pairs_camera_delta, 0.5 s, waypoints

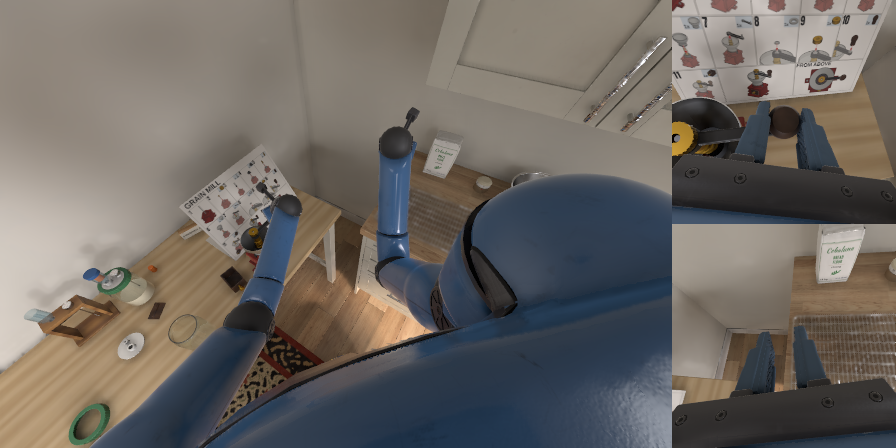R 200 -234 752, 28 -22 94, 94 28 -21, 23. L -237 -51 866, -46 -2 89, 75 -54 38, 31. Base. Camera 894, -1 -58 -82

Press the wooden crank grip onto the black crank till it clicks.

R: position x=+0 y=-1 z=+1 rotation rx=-0.1 ry=+0.0 rz=+0.0 | L: position x=+0 y=-2 z=-4 rotation rx=-0.4 ry=+0.5 rz=-0.4 grip=-31 | base forward=+0 left=+0 turn_left=+0.0
